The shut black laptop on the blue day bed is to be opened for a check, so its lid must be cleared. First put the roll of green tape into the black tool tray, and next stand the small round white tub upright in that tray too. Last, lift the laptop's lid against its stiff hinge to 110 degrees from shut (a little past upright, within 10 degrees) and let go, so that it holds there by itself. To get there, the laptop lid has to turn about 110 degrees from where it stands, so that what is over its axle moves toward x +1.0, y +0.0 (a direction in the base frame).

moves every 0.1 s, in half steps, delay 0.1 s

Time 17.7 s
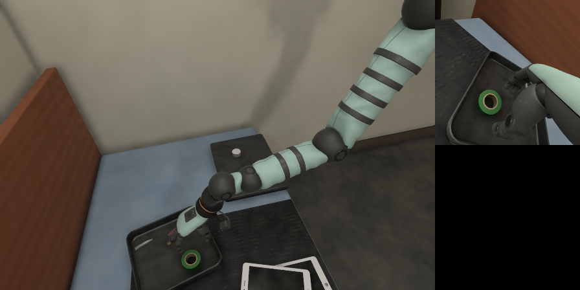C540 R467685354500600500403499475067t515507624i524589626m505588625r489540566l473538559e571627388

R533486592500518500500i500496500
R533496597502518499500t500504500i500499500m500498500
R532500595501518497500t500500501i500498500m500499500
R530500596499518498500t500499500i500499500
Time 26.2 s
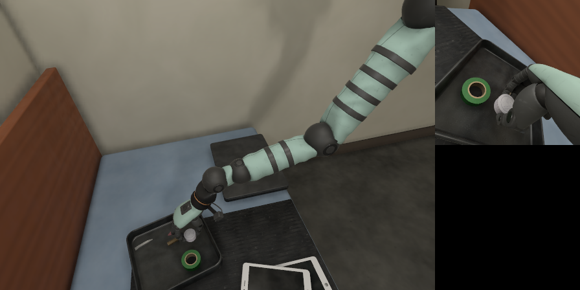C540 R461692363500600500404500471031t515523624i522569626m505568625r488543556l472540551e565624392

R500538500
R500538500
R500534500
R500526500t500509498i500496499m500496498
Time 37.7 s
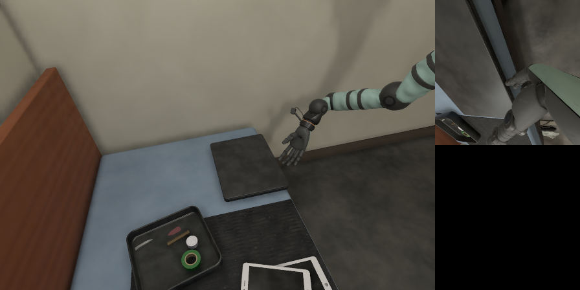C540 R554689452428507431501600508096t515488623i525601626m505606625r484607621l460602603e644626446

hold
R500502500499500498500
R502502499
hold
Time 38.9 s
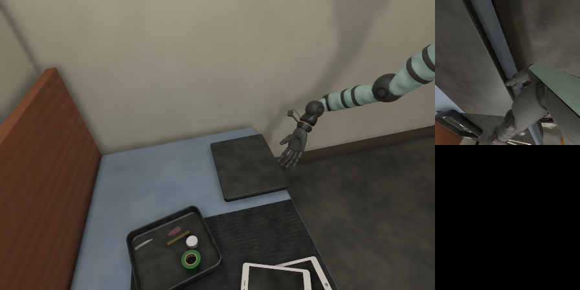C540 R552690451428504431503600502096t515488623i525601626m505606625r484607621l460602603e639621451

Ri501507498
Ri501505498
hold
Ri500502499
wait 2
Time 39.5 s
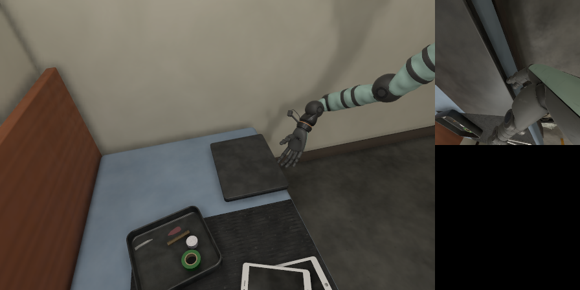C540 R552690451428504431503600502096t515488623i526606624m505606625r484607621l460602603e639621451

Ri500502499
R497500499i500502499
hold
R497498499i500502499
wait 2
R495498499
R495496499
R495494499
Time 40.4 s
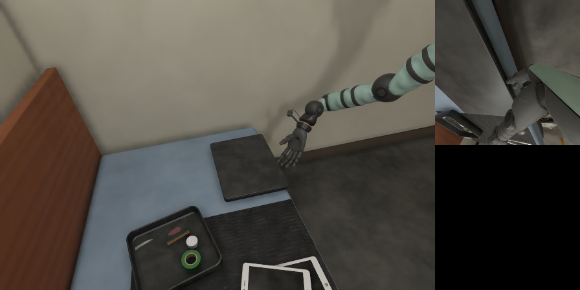C540 R552690451428504431503600502096t515488623i526606624m505606625r484607621l460602603e639621451

R495492499
R495492499
R495494499
R495494499i500500499
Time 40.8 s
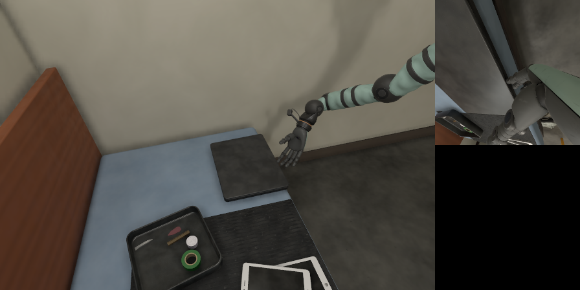C540 R552689451428504431504600502096t515488623i526607624m505606625r484607621l460602603e639622451

R495492499
Ri500499500
R495494499
hold
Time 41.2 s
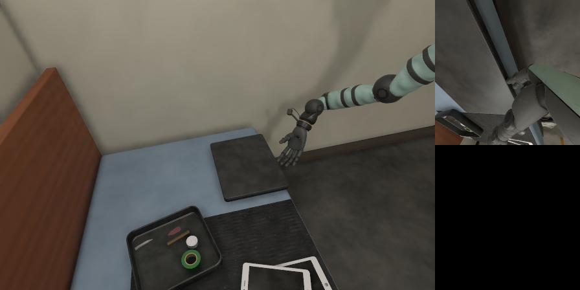C540 R552688451428504431504600502096t515488623i526606624m505606625r484607621l460602603e640622451

Ri500501499
hold
Ri500502499
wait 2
R495496499i500503499
R495494499i500503498
hold
R496496500
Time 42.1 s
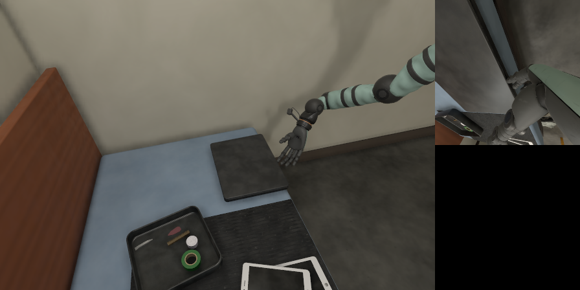C540 R552688451428504431503600502096t515488623i526608623m505606625r484607621l460602603e640622450

hold
Ri500501499
Ri500501499
hold
Ri500501499
Ri500501499
hold
Ri500501499
hold
Ri500501499
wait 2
Ri500501499
R496496500
hold
R495496499
hold
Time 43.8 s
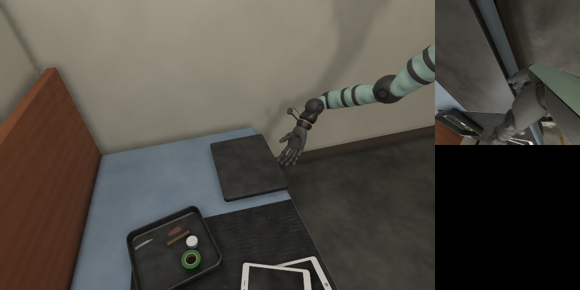C540 R552687451428504431503600502096t515488623i526608623m505606625r484607621l460602603e640622450

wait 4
Ri500501499
hold
Ri500501499
Ri500501499
Ri500501499
R496496500i500501499
R496494500i500501499
Ri500501499
R496496498i500501499
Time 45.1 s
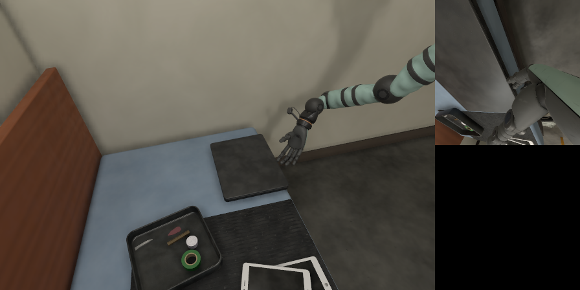C540 R552687451428504431503600502096t515488623i526608623m505606625r484607621l460602603e640622450

Ri500501499
R495496499i500501499
hold
Ri500502499
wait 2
R500498500
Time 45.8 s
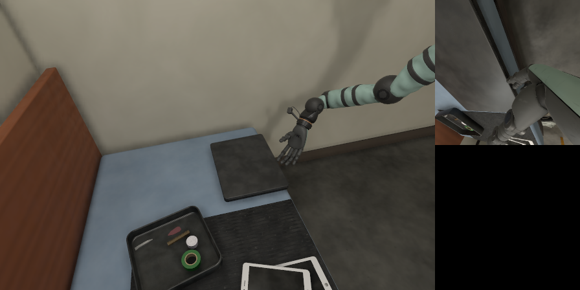C540 R552686451428504431504600502096t515488623i526607624m505606625r484607621l460602603e640622450

R504500500t500502501i500499501m500498500r500497500l500499501
R510510494499504503500t500505501i499494501m500495500r501494500l501497502
R512518488499506503500
R509520488500504500500t500503501i500497501m500499500l501497501
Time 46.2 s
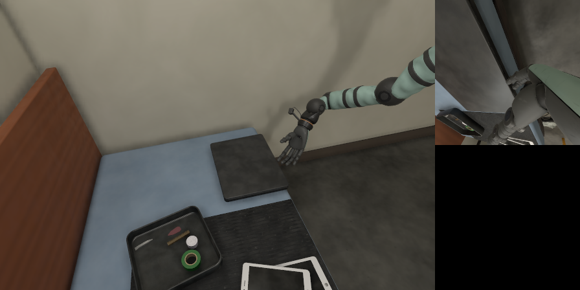C540 R553688451427503432502600502096t515490624i526602625m505603625r484602621l461600604e642624449

R502516496t500507502i500497501m500499500
R497510502t500501500i500499500m500499500l500501500
R497506502t500501500i500498500m500499500l500501500
R496502498t500506501i500496501m500497500
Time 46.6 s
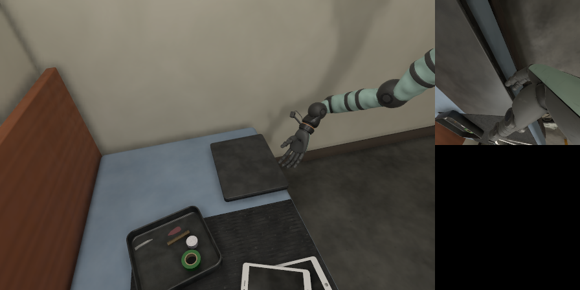C540 R553691450426503433502600502090t515495625i525599625m505601625r484601621l461599605e642625447

R495500499t500498500i500501500m500499500
R495500499
hold
R495500499
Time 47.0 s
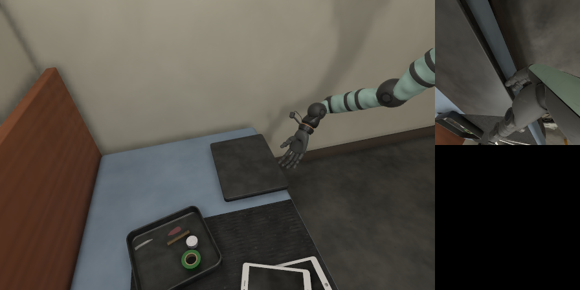C540 R553691450426504433503600502091t515494625i525599626m505600625r484601621l461598605e642624447

hold
R495498499i500502500
Ri500502499
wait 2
R495496499
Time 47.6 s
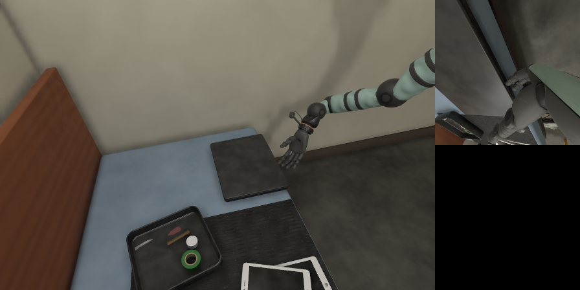C540 R553691449426504433503600502093t515493625i525601625m505600625r484601621l461598605e642624447

R495494499
R495494499i500499501
R495494499
R496492500i500496501
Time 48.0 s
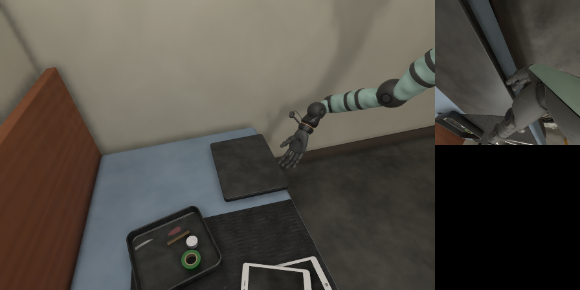C540 R553690449426504433503600502094t515493625i526603625m505600625r484601621l461598605e642625447

hold
R496494500i499495501
Ri499495501
R496494498
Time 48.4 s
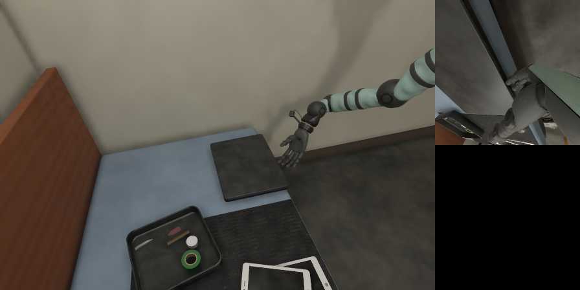C540 R553689450426504433504600502093t515493625i526602625m505600625r484601621l461598605e642625447

Ri499494502
hold
R495496499
hold
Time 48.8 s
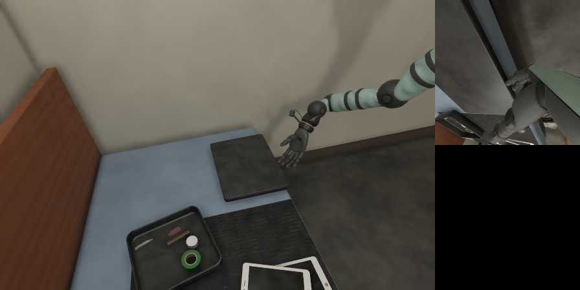C540 R553689450426504433503600503092t515493625i525601626m505600625r484601621l461598605e642625447

hold
hold
Ri499494501
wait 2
R496496498
Ri499493501
hold
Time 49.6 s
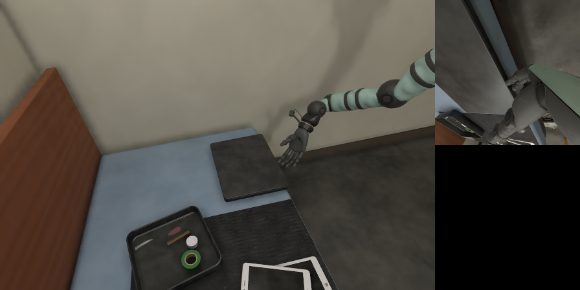C540 R553689449426504433503600503093t515493625i526602625m505600625r484601621l461598605e642625447

R497496499
Ri499491502
Ri499490502
Ri499489503
Ri499488503
hold
Ri499487503
hold
Ri499486502
hold
Ri499485502
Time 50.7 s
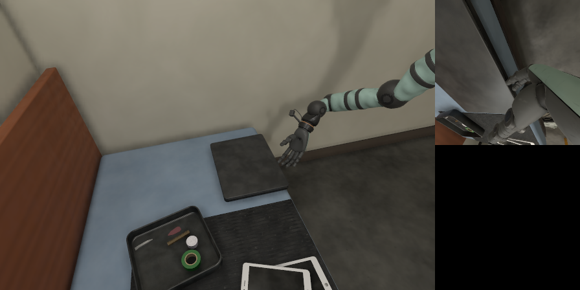C540 R553688449426504433503600502093t515493625i526603625m505600625r484601621l461598605e642625447

hold
Ri498484503
hold
Ri498483503
hold
Ri498482503
hold
Ri498481503
hold
Ri498480503
hold
hold
Ri498480503
Ri498479503
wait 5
Ri498479502
hold
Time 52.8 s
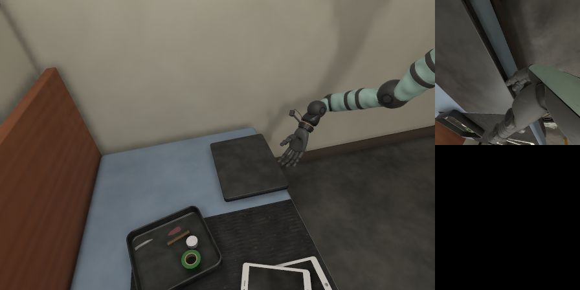C540 R553689450426504433503600503092t515493625i525601625m505600625r484601621l461598605e642625447

hold
hold
hold
Ri498481502
hold
hold
hold
Ri498482502
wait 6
Ri498483503
hold
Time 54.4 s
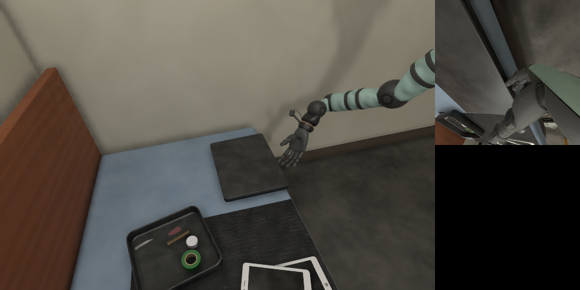C540 R553689450426504433503600503092t515493625i525599626m505600625r484601621l461598605e642625447

hold
hold
R497500499i498481502
R499502498i498480502
R502500499
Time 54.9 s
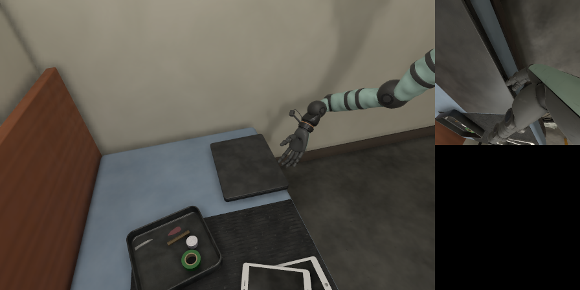C540 R553689450426504433503600503092t515493625i525600626m505600625r484601621l461598605e642625447

R506500499498502501500
R509502499500510500500
R508504498500518500500i498483502
R507510496500526500500
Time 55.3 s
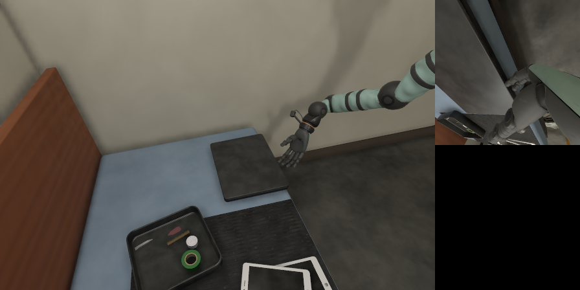C540 R554689450423504437503600503085t515493625i524586627m505600625r484601621l461598605e646628442

R506514494501532497500i501512499
R509512495501534497500i502516498
R509512495502534499500i501515498
R507510496502532499500
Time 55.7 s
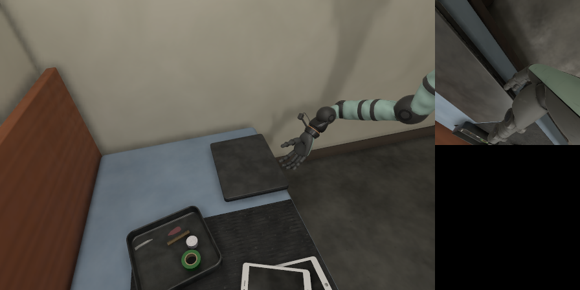C540 R554692450410505456505600502090t515493625i525595626m505600625r484601621l461598605e657635427

R505510497501530497500
R505508497499526498500
R503506498500520500500
R502504499500512500500
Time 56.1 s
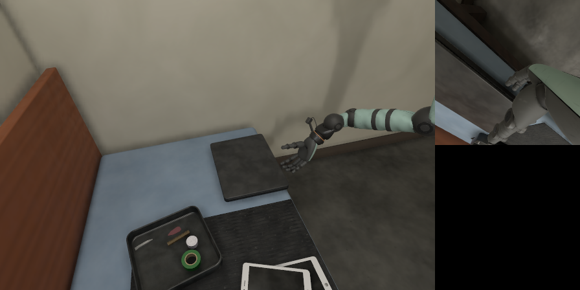C540 R555694450404507474507600501092t515493625i525600626m505600625r484601621l461598605e662637419

hold
hold
hold
hold
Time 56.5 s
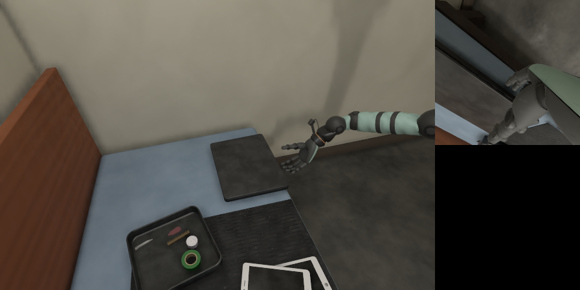C540 R555694450402507479507600501092t515493625i525600626m505600625r484601621l461598605e664637417

B501500500
R503500501 B502501500
R507500503 B503502500
R510500501 B504503500
R514500501 B506504500
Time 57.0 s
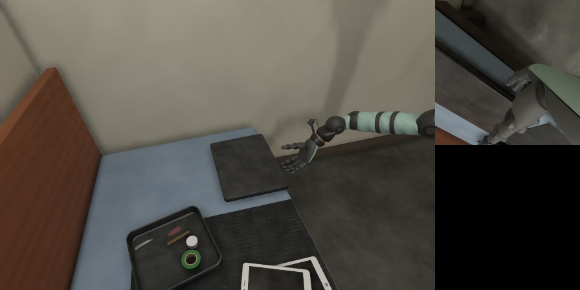C540 R555694450402507479507600501092t515493625i525600626m505600625r484601621l461598605e664637416

R517500501 B508505500
R518498503 B509506500
R523498503 B510507500
R525500503 B511507500
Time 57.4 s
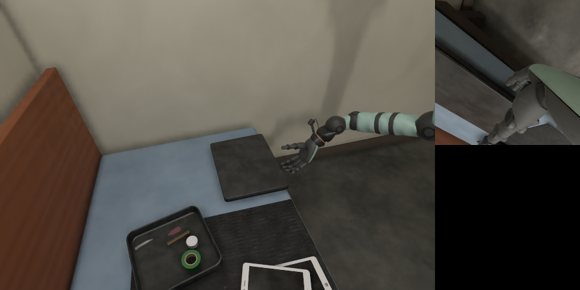C540 R555694450402507479507600501092t515493625i525600626m505600625r484601621l461598605e662638414

R526500505 B511507500
R527500507 B512508500
R530500503 B513509500
R530500503 B513509500
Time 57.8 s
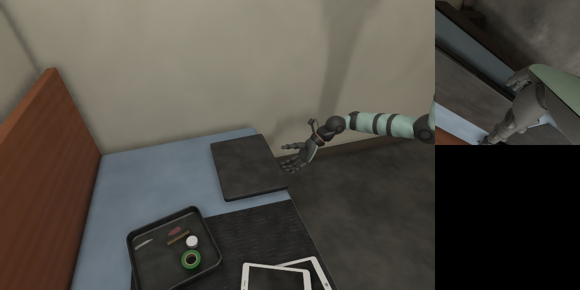C540 R555694450402507479507600501092t515493625i525600626m505600625r484601621l461598605e657638410

R528500504 B513509500
R532500506 B513508500
R531500505 B513508500
R528500504 B513508500
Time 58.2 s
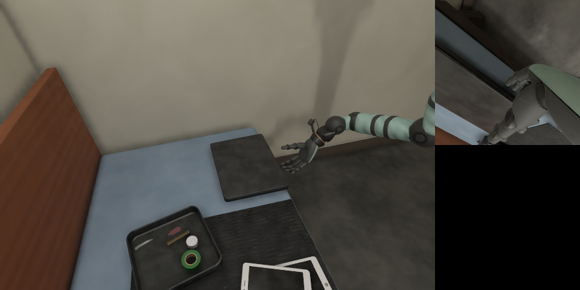C540 R555694450402507479507600501092t515493625i525600626m505600625r484601621l461598605e653638408

R525500503 B512508500
R525500503 B511508500
R525500503 B510507500
R523500503 B510506500
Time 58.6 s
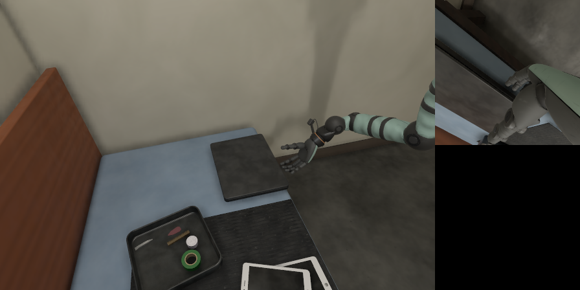C540 R555694450402507479507600501092t515493625i525600626m505600625r484601621l461598605e648638405

R518500506 B508505500
R514500503 B507504500
R513500502 B505503500
R510500501 B504503500
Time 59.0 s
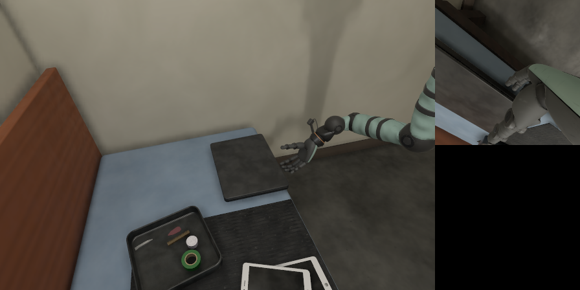C540 R555694450402507479507600501092t515493625i525600626m505600625r484601621l461598605e644638403

hold
hold
hold
hold
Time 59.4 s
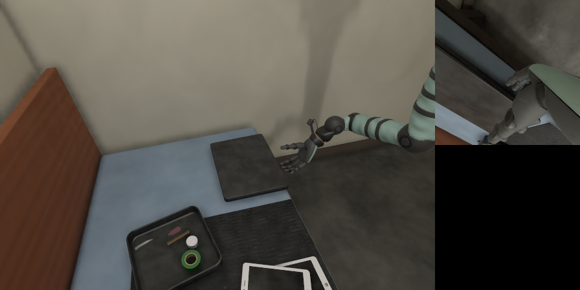C540 R554694450402507479507600501092t515493625i525600626m505600625r484601621l461598605e643638403

hold
hold
Ri500501500
Rt500498500i500502500m500502500r501487501l501496502
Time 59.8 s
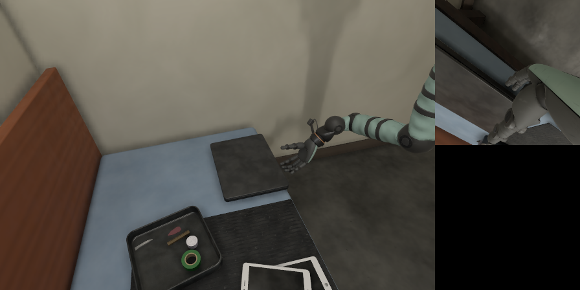C540 R555694450402507479507600501092t515493625i525600626m505600625r484601621l461598605e643638403

Rt500496499i500504499m500504500r503461491l506473505
Rt500495499i500504499m500505500r504445467l511447490
Rm500504500r503455452l511445462
Rr501479459l506469451
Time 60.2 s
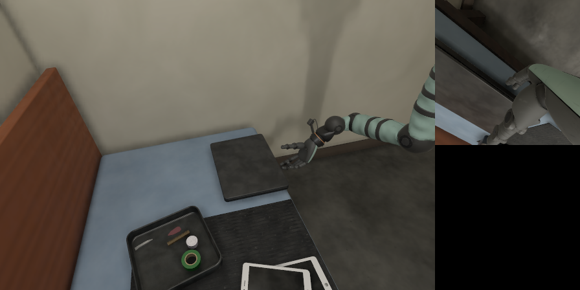C540 R555694450402507479507600501096t515489623i526604625m505605625r489544591l472544595e643638403

Rl501493468
Ri500501500r500498492l499502486
Rt500505501i500499500r500500495
R497500499t500508501i500496501m500496500
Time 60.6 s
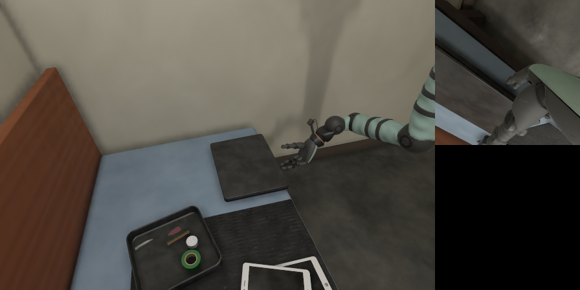C540 R555694450402507479507600501096t515489623i526604625m505606626r489539568l473538560e643638403

R495500499t500511501i499494501m500493500
Rt500511501i499494500m500490500
Rt500511500i500495499m500489500
Rt500504500m500489500
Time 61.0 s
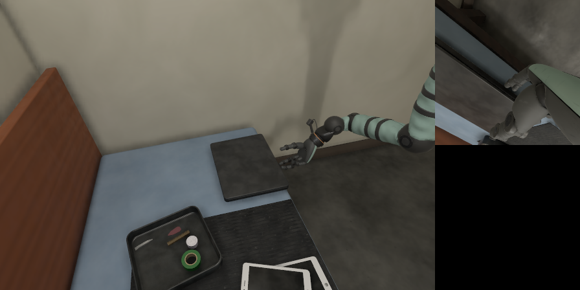C540 R554694450402507479507600501077t515503625i525593627m505595625r489540566l473538560e643638403

Rt500504500i500495499m500490500
Rt500503500i499493499m500495500
Ri500497500m500497500
R497500499i500497500
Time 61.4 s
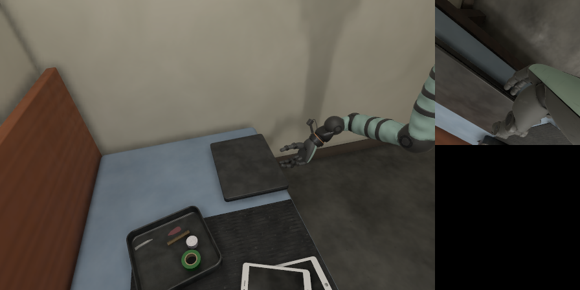C540 R554694450402507479507600501065t515507625i524587625m505587625r489540566l473538560e643638403

R495502499t500503500i500499500m500497500
R495502499t500499500i500501500m500499500
Rt499500500i500499500
hold
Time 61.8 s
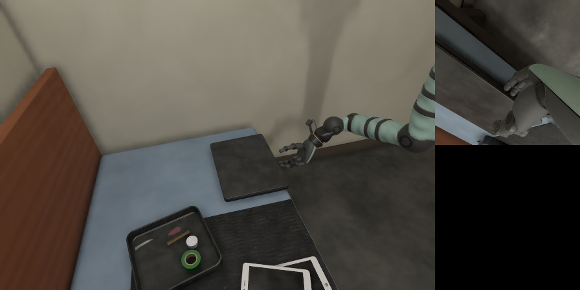C540 R553694449402507479507600501062t515508625i524586626m505585626r489540566l473538560e643638403

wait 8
R502500499
hold
hold
hold
R497498499500504500500
R495498499500506500500
R495498496500506500500
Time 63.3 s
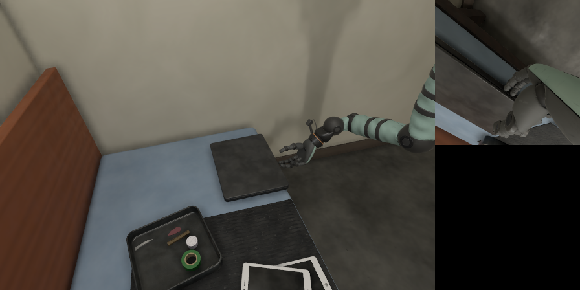C540 R553694449402507481507600501062t515508625i524585626m505585625r489540566l473538560e643638402

R496498498500506500500
hold
R497500499500502500500
hold
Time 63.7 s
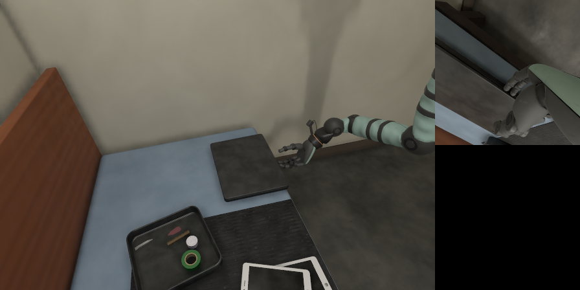C540 R552694449402507484507600501062t515508625i524585626m505585625r489540566l473538560e644638400

hold
Rm500501500
hold
hold
R498502501
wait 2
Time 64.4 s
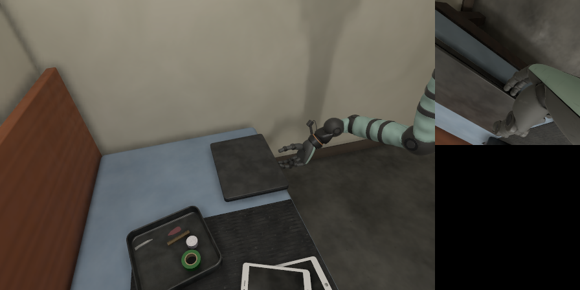C540 R552694449401507484507600501062t515508625i524585626m505585625r489540566l473538560e644638400

R497500499
hold
R497500499
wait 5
R497498495508500502500
R498498492516500504500
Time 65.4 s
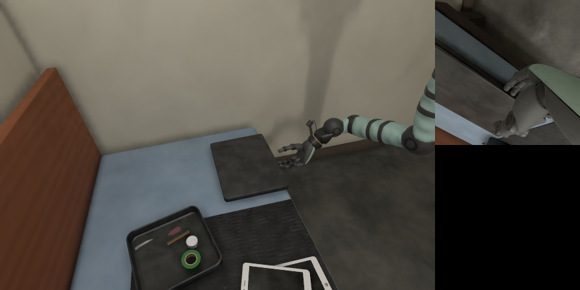C540 R552694449402507484507600501062t515508625i524585626m505585625r489540566l473538560e644638400

R498496492518500506500m500501501
R498496492519500505500
R497496490522500505500
R495496489525502506500
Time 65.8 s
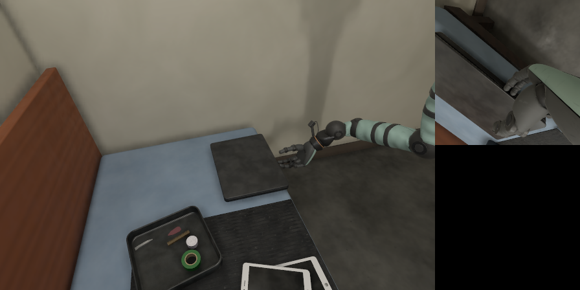C540 R552694448401507485505599514063t515508625i524585626m505586625r489540566l473538560e647637395

R495498489527500507500
R495498489525500506500
R496498493515500505500
hold
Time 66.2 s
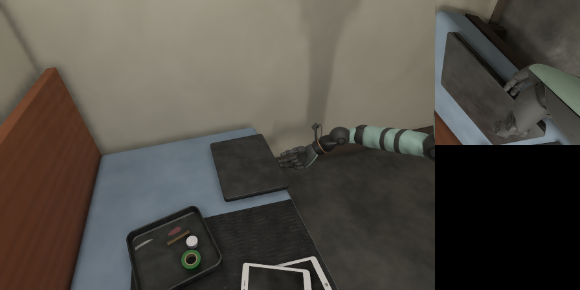C540 R553693446401506486501595532063t515508625i524585626m505586625r489540566l473538560e653636388

R493500500501500502500m500499500
hold
Rm500499500
hold
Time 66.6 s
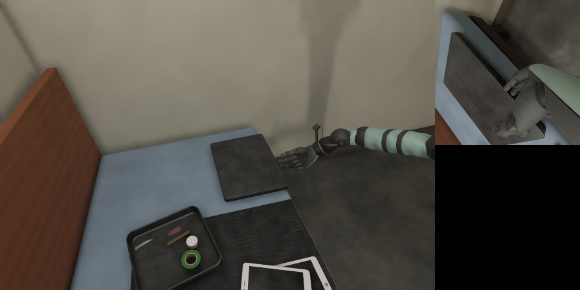C540 R553693446401506486501594535063t515508625i524585626m505586625r489540566l473538560e653636388

hold
R493500504486500499500
R495500510469500495500
R492502514465496493500
R492502514468492494500
